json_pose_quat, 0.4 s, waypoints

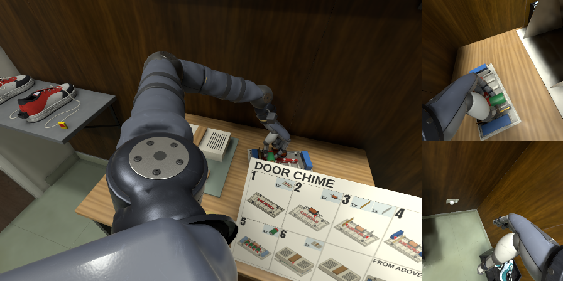R 632 -227 1201, 0 0 -100, 100 0 0, 96, tips 15 -12 123, 21 106 124, 4 106 125, -13 107 122, -28 104 102. L 457 444 857, -28 -16 -95, -89 41 20, 10, tips 15 -28 124, 15 -62 125, 7 -45 63, -11 -42 56, -22 -42 51. Head 69 45. Camera 81 76 1412, 25 66 -71, 93 -36 0
{"right": {"position": [0.632, -0.227, 1.201], "rotation": [0.000, -0.707, -0.707, 0.000], "gripper": 0.096, "thumb": [0.015, -0.012, 0.123], "index": [0.021, 0.106, 0.124], "middle": [0.004, 0.106, 0.125], "ring": [-0.013, 0.107, 0.122], "little": [-0.028, 0.104, 0.102]}, "left": {"position": [0.457, 0.444, 0.857], "rotation": [0.164, 0.545, -0.822, -0.012], "gripper": 0.010, "thumb": [0.015, -0.028, 0.124], "index": [0.015, -0.062, 0.125], "middle": [0.007, -0.045, 0.063], "ring": [-0.011, -0.042, 0.056], "little": [-0.022, -0.042, 0.051]}, "head": [1.203, 0.786]}

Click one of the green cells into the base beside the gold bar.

{"right": {"position": [0.631, -0.226, 1.202]}, "left": {"position": [0.458, 0.444, 0.841], "rotation": [0.160, 0.546, -0.822, -0.011], "gripper": 0.000, "thumb": [0.017, -0.050, 0.117], "index": [0.019, -0.042, 0.117], "middle": [0.007, -0.045, 0.062], "ring": [-0.011, -0.043, 0.056], "little": [-0.022, -0.042, 0.050]}, "head": [1.201, 0.786]}
